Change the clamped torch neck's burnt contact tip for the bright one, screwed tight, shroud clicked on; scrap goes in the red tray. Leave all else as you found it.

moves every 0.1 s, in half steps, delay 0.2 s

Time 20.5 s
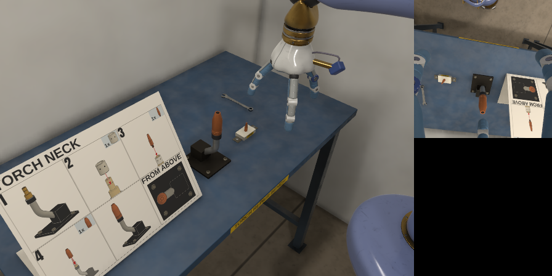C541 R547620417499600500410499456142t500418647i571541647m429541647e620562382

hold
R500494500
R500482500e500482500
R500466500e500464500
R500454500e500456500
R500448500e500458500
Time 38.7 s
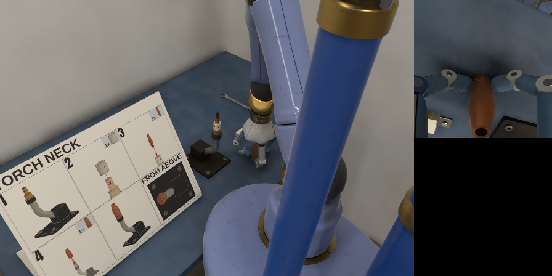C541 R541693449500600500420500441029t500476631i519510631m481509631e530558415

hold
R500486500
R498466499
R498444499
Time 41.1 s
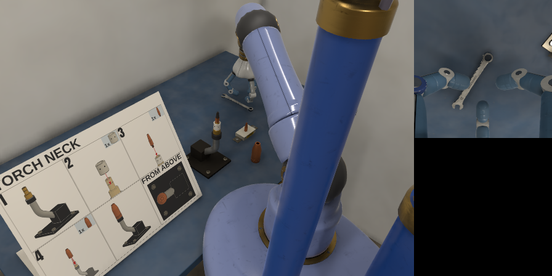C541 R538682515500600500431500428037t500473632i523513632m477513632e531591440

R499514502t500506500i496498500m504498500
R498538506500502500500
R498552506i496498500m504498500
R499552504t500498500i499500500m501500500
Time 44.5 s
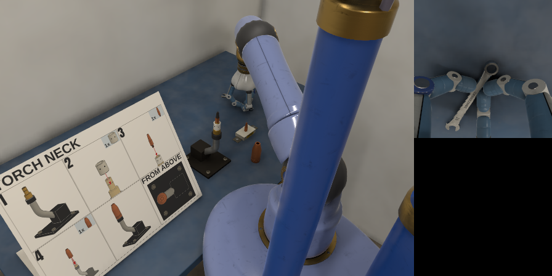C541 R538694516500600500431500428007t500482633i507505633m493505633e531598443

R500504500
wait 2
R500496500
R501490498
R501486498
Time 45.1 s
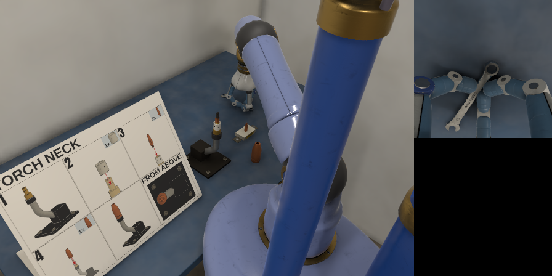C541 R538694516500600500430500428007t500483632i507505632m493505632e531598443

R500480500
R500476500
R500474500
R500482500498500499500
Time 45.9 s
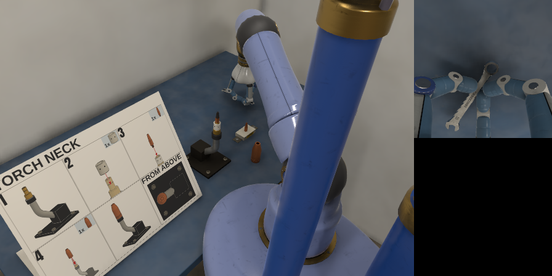C541 R538688516500600499430500428006t500483633i507505632m493505632e532595442

R499470496502516501500
R497468489502532501500
R497478484500546500500
R495484484500554500500
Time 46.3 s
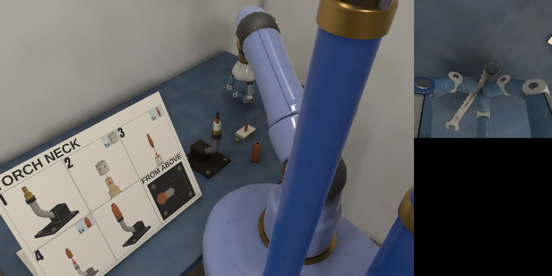C541 R538684515500600500424500434006t500483633i507505632m493504632e531593441

R495484482499560502500
R495482477499562502500e476480482
R495482477499564502500
R494482479499564502500
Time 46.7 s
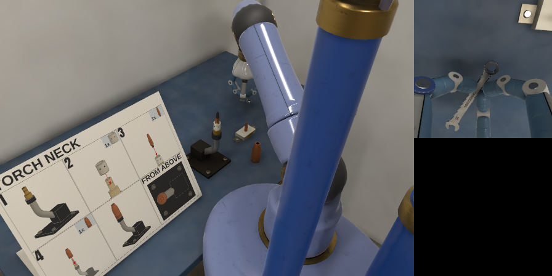C541 R537681512499600500404499471006t500483633i507505632m493504632e528587438

R496484480499562502500
R494484479499562502500
R494484479497562501500
R495482477497564501500e476486482
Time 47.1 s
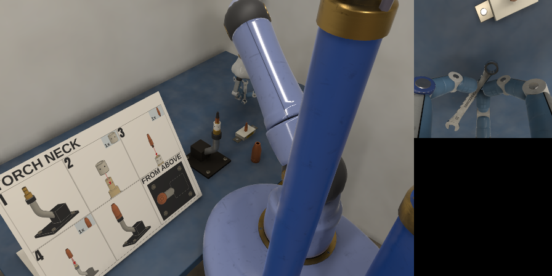C541 R536677507497600501402497517006t500483633i507505632m493504632e524583434

R497482478499564502500e476486482
R494482479499564504500e479486481
R494484479499564504500
R494484479497564503500
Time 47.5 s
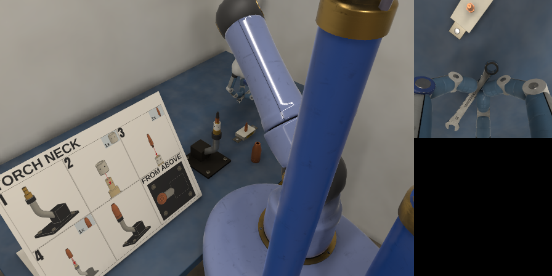C541 R534674502496600502420495560006t500483633i507505632m493504632e519579430

R496482480497562501500
R496482480497562501500
R494482479497564503500
R495484477497564503500e479492481
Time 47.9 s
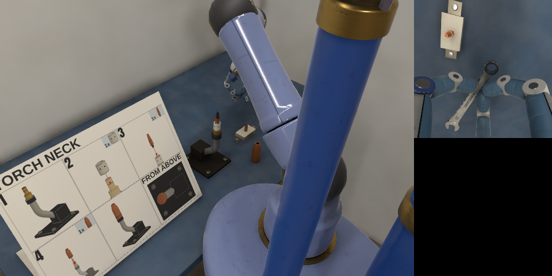C541 R533670497495600503462495592006t500483633i507505632m493504632e515575424

R497484478497562503500e477494480
R494484479497562503500
R496482480497564503500
R496482480497564503500
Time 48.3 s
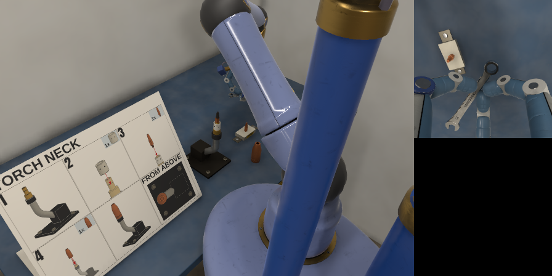C541 R532666493493600504509497600006t500483633i507505632m493504632e511573420

R494482479497562503500
R494484479497562503500e480496479
R496484480497562503500e477498480
R494484479494564504500e479498481
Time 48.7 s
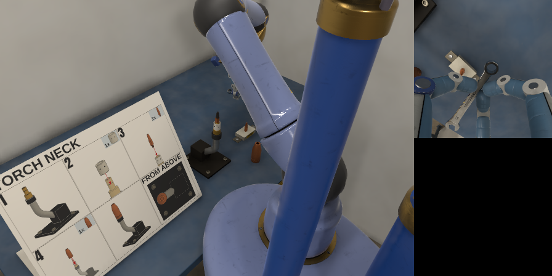C541 R531663489492600505548500588006t500483633i507505632m493504632e508571416

R495484477494564504500e483498480
R497484478495564503500e482498477
R496482480497562503500e481498479
R494482479496562505500
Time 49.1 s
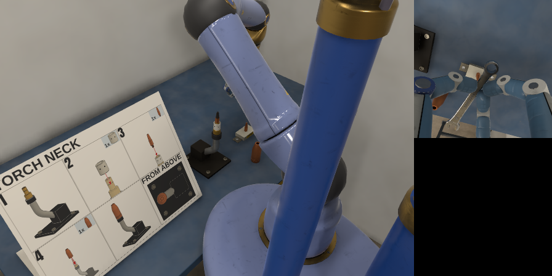C541 R530659484491599505586505550006t500483633i507505632m493504632e503571411

R494484479494562504500
R494484479494562504500
R494484479494562504500
R496482480494562504500e481506481
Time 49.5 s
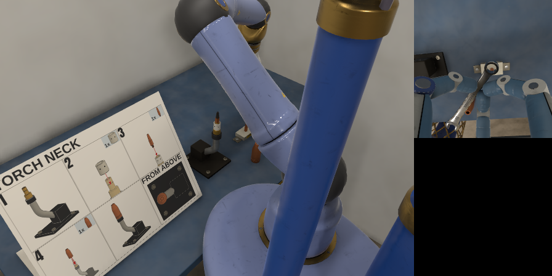C541 R529656480490599506599509512006t500483633i507505632m493504632e500570407

R497484478494560504500e479508481
R493486470494552504500
R491488463495540503500
R490492459497524501500
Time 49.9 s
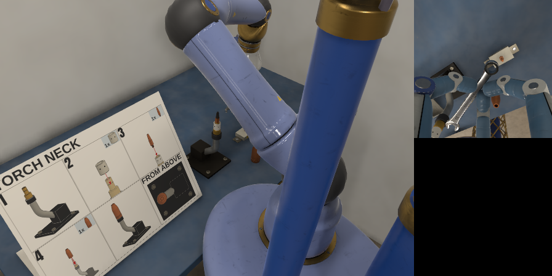C541 R527652474489599507592513463006t500483633i507505632m493504632e496570401

R491496461497512501500
R495498477
R498500493
hold
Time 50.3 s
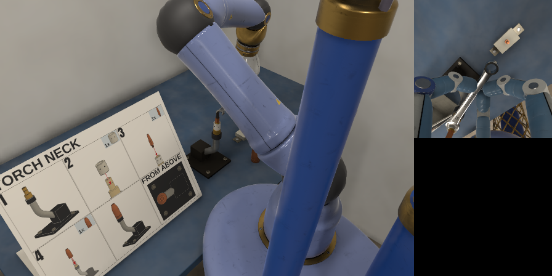C541 R525651467489599507587513452006t500483633i507505632m493504632e494568395

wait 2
R501500498
R499498496502500501500
R499498496
R499498496
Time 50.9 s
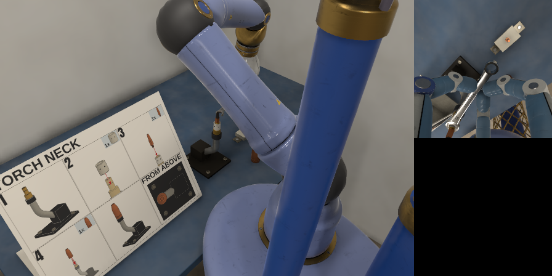C541 R525652467489599506587513452006t500483633i507505632m493504632e494568394

R499500497499500502500
R499500497
R499500496501498503500
R497498495
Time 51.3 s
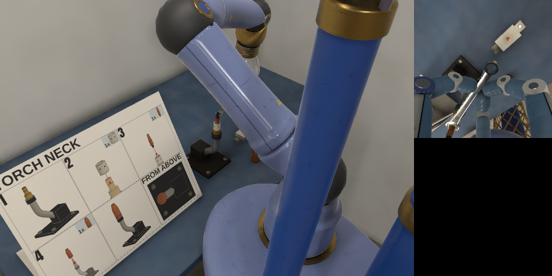C541 R525652466488599507587514452006t500483633i507505632m493504632e494567393

R497498495
R499500496
R499500496499500502500
R500500494
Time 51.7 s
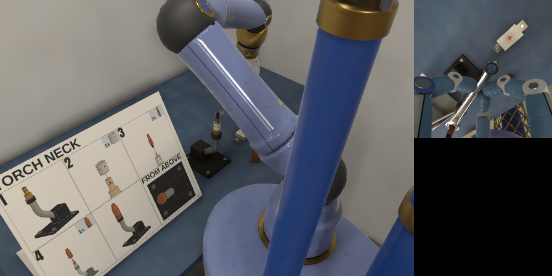C541 R524652465487599508587515453006t500483633i507505632m493504632e494567392

R498500493
R498498493
R498498493
R499498491
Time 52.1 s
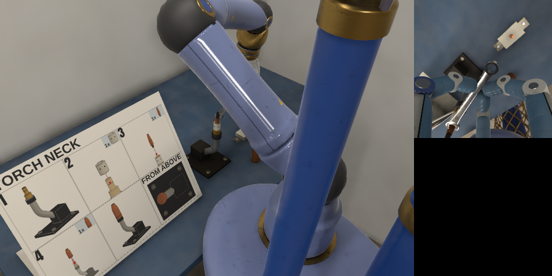C541 R524652464486599507587516453006t500483633i507505632m493504632e494566392

R499500489
R499500491
R497500495
hold
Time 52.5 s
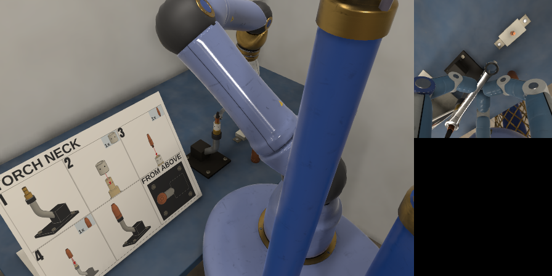C541 R524652462486599507587516453006t500483633i507505632m493504632e494565390

hold
hold
R492498504500492500500
R484498510500484500500e496504505
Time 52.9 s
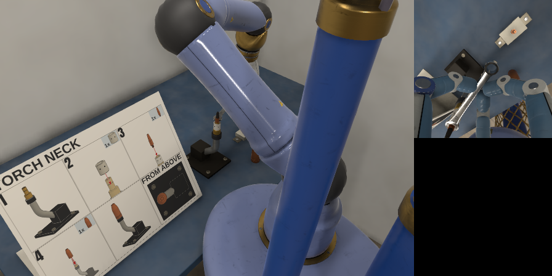C541 R524652461486599507587516453006t500483633i507505632m493504632e494565389

R482500511500478500500
R480500510500476500500
R478500510500474500500
R476500509499474502500
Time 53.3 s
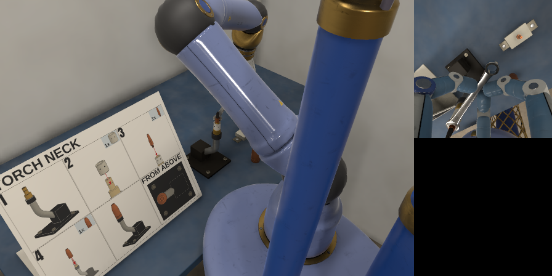C541 R521652463486599506592515464006t500484633i506505632m493505632e494566390

R477500507499474502500
R477500507500472500500
R477500505500472500500
R478500503500474500500
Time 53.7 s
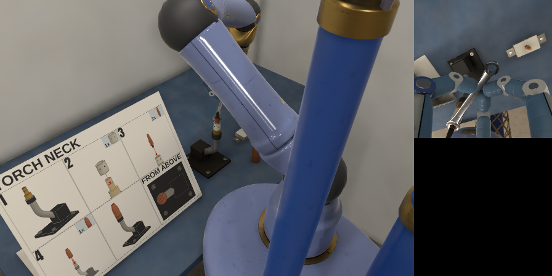C541 R516651464485599503597516483006t500484633i506505632m493505632e495565391

R478500503499474502500
R478500503499472502500e499502502
R479500501500472500500
R479500500500474500500
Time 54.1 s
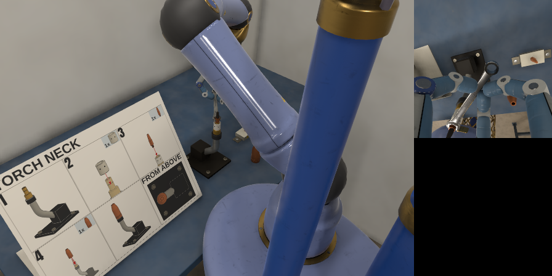C541 R511652465484599499599516503006t500483633i506505632m493505632e496565392

hold
hold
hold
R498500499500498500500
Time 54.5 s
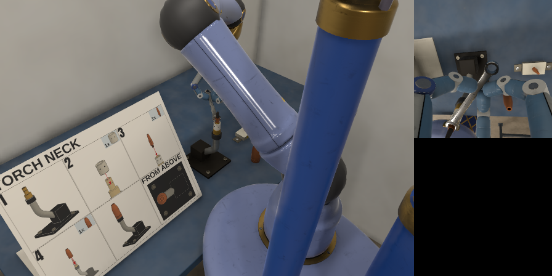C541 R508652465485599497597516517006t500483633i506505632m493505632e495565392

R500500500500500500500
R504498501500504500500
R506498502500508500500
R501500509
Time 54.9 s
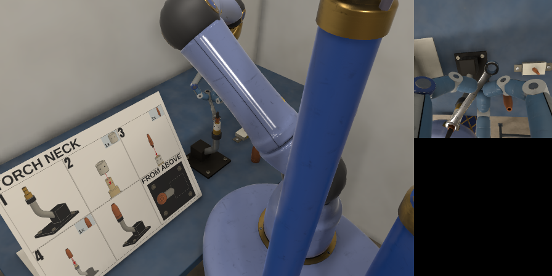C541 R508652465484599497597516516006t500483633i506505632m493505632e495565392

R495500515
R489500526
R487504534
R485520539503490499500
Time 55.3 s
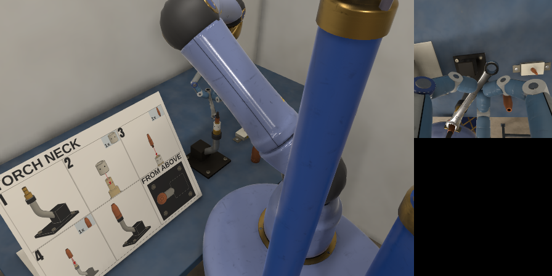C541 R508652468485599498598516513006t500483633i506505632m493505632e495566395

R484542537506478496500e486536531
R488568530507466492500e480544529
R490586524508456490500e478548529
R493594521506450487500
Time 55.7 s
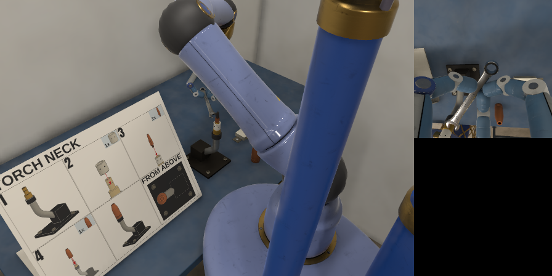C541 R505658475487599498596513524006t500483633i506505632m493505632e494571400

R494598519506450487500
R494596517506458489500
R496588511504468493500
R498572506501482496500e488544517
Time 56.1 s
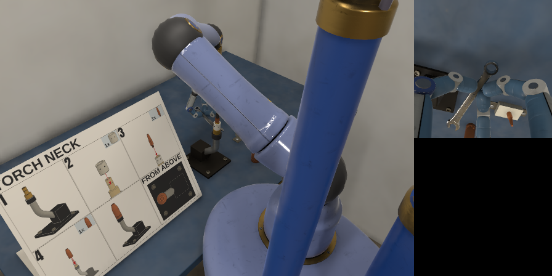C541 R503681480498600499581502559006t500483633i506505632m494505632e489585408

R500554500
R500536500
R500520500502500501500
R500508500
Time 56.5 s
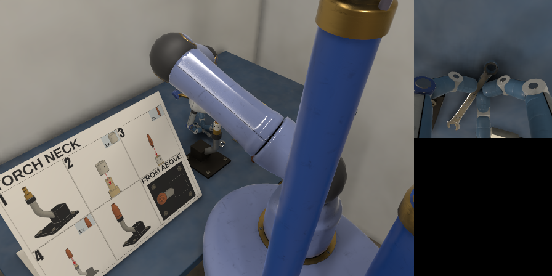C541 R503692481500600500576500565006t500483633i506505632m494505632e487592411

hold
hold
Ri497497498m503497497
Rt500500499i503500499m497501499
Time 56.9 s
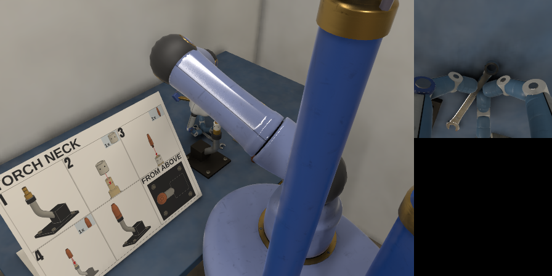C541 R503694481500600500576500565006t500483633i506505632m494505632e487593411

Rt500497499i509504500m491504500
Rt500496500i512505501m489506501
Rt500496501i510505501m490505501
Ri505503501m495503501
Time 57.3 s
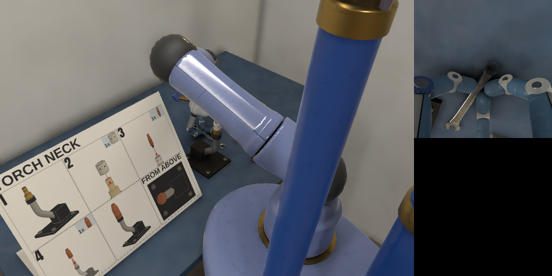C541 R503694481500600500576500565017t500481632i513508632m487508632e487593411

Rm498501500
hold
R503488499
R503466497500502500500
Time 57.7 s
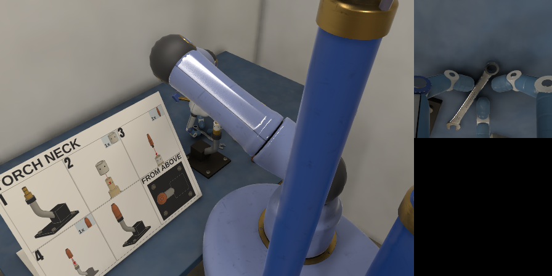C541 R503694481500600500576500565026t500479633i518510633m482510633e487593411

R507442485500514500500
R517420466500532500500e498450455
R525406449500546500500e496442440
R529400442501554498500e499438432
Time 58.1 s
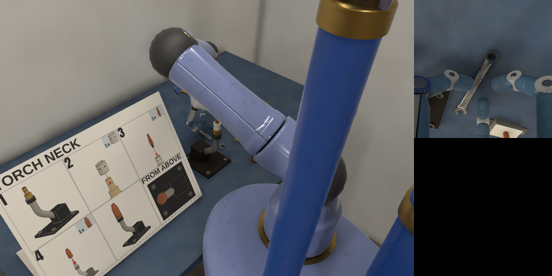C541 R504685479500600501581500559026t500479633i518511633m482511633e488588409

R530398438499558497500e502442429
R530396434498560499500e504448423
R527398431498562499500
R523398428499566497500
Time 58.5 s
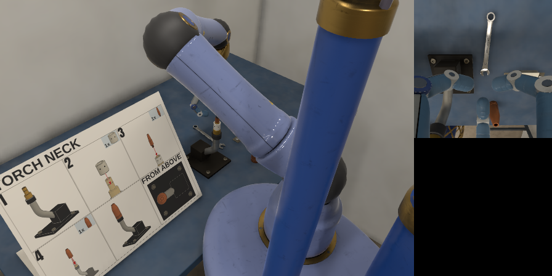C541 R510664466499600501597500523026t500479633i518511633m482511633e488575394

R512410424499566497500e494480414
R496430421499564497500e484500413
R487462431498554499500e481514429
R486496451498538499500e482520452
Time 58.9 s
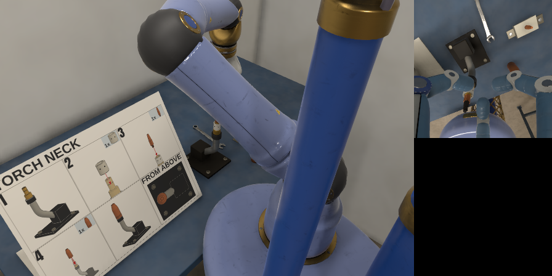C541 R514645450499600502597501476026t500479633i518511633m482511633e488566376

R490522472496522499500
R495540488496510499500
R499546497
R502544501
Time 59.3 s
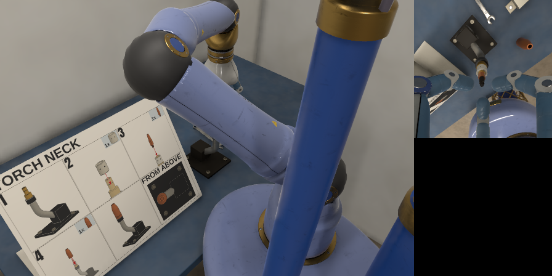C541 R512645441500600501588500453026t500479633i518511633m482511633e485570364

R500532500
hold
R500502500
hold
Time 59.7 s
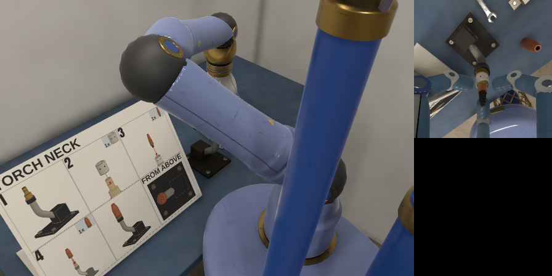C541 R511653441500600500588500453026t500479633i518511633m482511633e483572367

hold
Rt500506500i496497500m504497500
hold
Rt500505500i496497500m504497500
Rt500504500i495498500m505498500
Rt500504500i495498500m505498500
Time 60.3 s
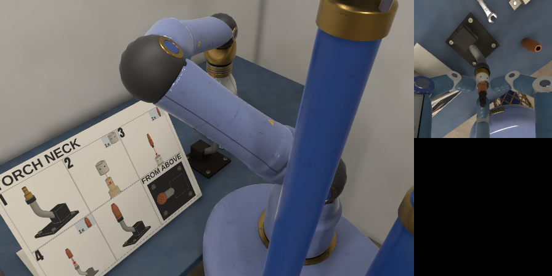C541 R511653441500600500588500453017t500484633i515508633m485508633e483572366

Rt500504500i495498500m505498500
Rt500505500i495497500m504497500
Rt500500499i495497500m500499500
Rt500502498i498498498m503498498
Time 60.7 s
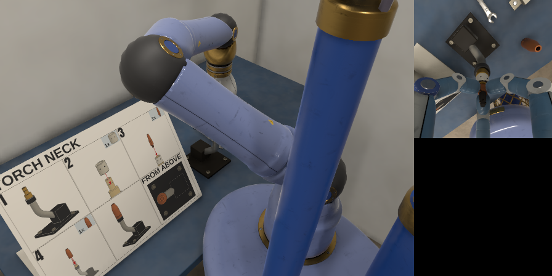C541 R511653441500600500588500453008t500487633i510506633m489506633e483572366

Rt500504496i495497495m506497495
hold
R500500500
R500500500500498500500m505497497
R500498500500494500500
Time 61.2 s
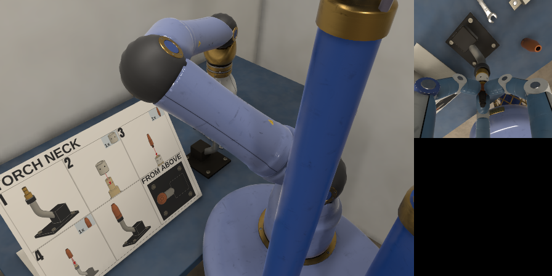C541 R512653441500600500588500453006t500488632i509505633m491506632e483572367

R500498500500480500500
R500500500500462500500m505497496
R500498500500438500500
R500498500500412500500i495496496e532462500
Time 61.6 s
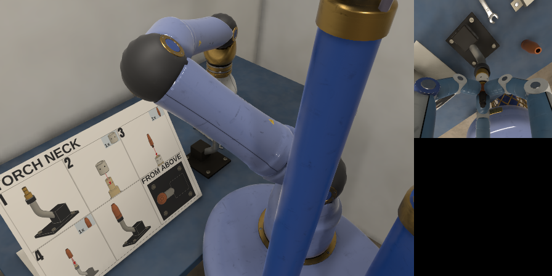C541 R511653441500600500591500459006t500488632i509506632m491505632e484571366

R500498500500394500500t500504497i494496495m506496495
R500498500498388499500t500505497
R500498500498390499500
R500498500498390499500e554456509
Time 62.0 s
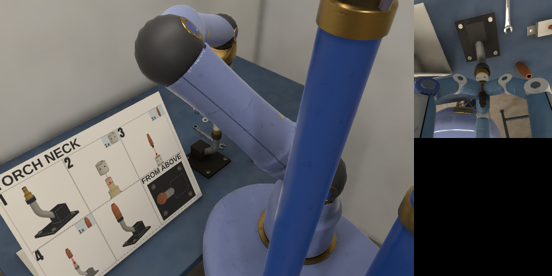C541 R512653441500600501596500528005t500488632i509505632m491505632e493560367

R500498500500390500500
R500498500500390500500
R500498500498390499500e556464516
R500498500498390499500
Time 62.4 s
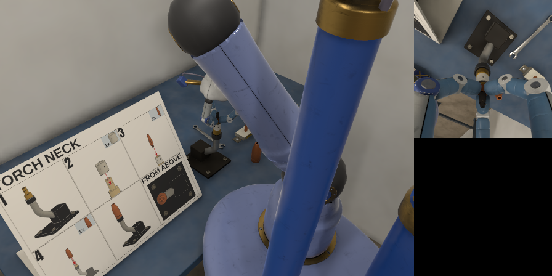C541 R511654441500600500554500584005t500489632i509505632m491505632e503553369

R500498500498390499500
R500498500498390499500e549480516
R500498500498390499500
R500498500498390499500e537486514
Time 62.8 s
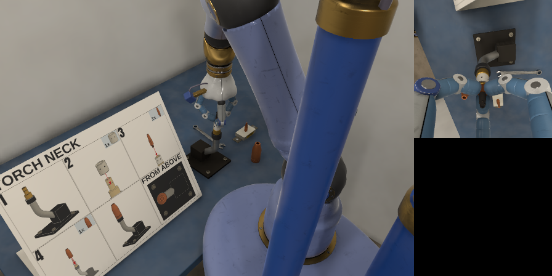C541 R511653441500600500475500597005t500489632i509505632m491505632e515546373

R502498501497388501500
R500498500497390501500
R500498500498392499500e523494507
R500498500500388500500
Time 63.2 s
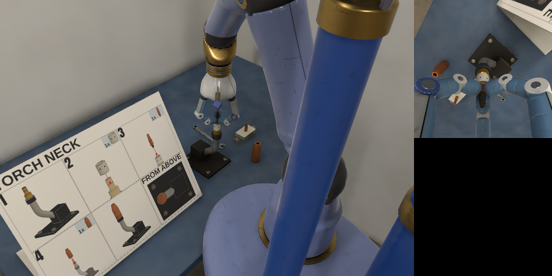C541 R511653441500600499408500539005t500489632i509505632m491505632e525543377

R500498500500388500500
R502498501498388499500
R502500501498388499500e509498505
R500500500498388499500
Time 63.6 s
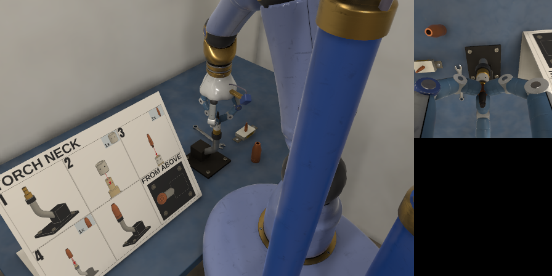C541 R511653441500600500405500469005t500489632i509505632m491505632e529542378

R500500500500390500500
R499500502499392502500
R500498500498414499500
R499500502500456500500
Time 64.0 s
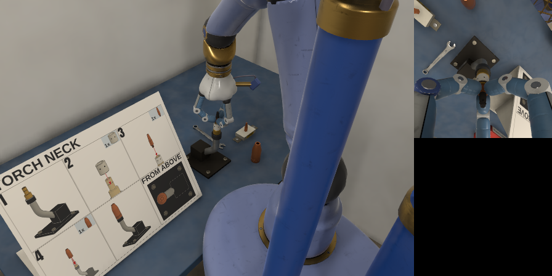C541 R512653441501600500458500409005t500489632i509505632m491506632e531542380

R499500502500488500500
hold
hold
R500500500500506500500t500502499i496498497m503498498
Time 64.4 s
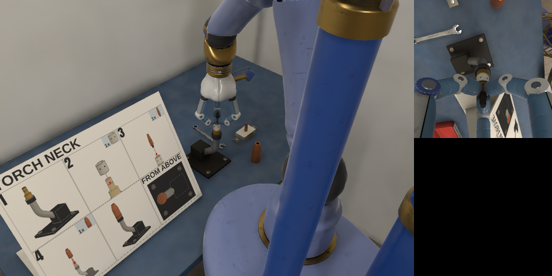C541 R512653441500600500497500400005t500489632i509506632m491506632e533541380

R500500500500512500500t500499500i499500500m500499500
R500500500500528500500i501500500m499500500
R500500500500550500500t500498500i501501500m498501500
R500500500500576500500t500498500i502501500m498501500e487502496
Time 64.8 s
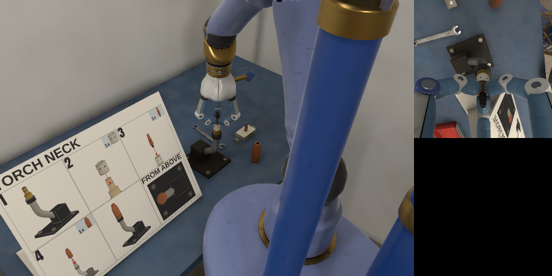C541 R512653441501600500493500400006t500489632i510506632m491506632e533541380

R500500500502598501500t500497500i502502500m497501500
R500498500502608501500i503502500
R502498501500610500500
R499500502500612500500t500499500m499501500e479504493
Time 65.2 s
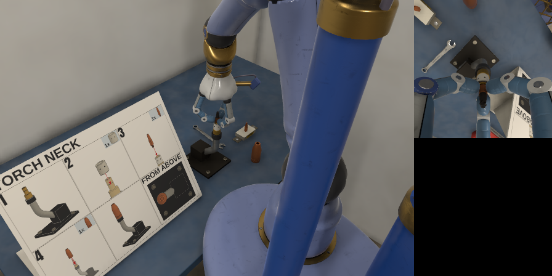C541 R511653441500600500444500417011t500486632i512507633m488507632e531542379

R500500500502612501500
R500500500502610501500m499501500
R500498500500612500500e476506490
R500498500500610500500
